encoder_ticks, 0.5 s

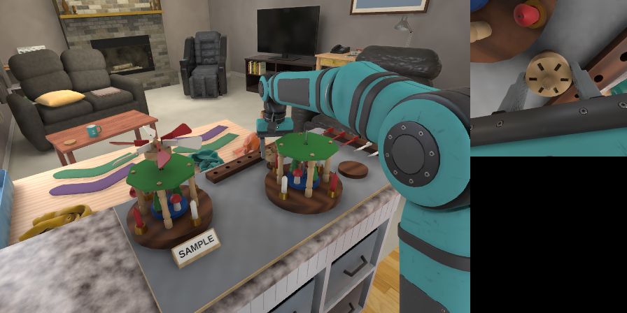R joints 32 11 90 0 78 12, 663 -371 924, 0 0 -100, 69 72 0, 61. Camera 177 256 1350, 64 -60 -48, -70 -71 -5
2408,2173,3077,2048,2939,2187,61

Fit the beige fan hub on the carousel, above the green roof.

2410,2159,2983,2049,3047,2164,53
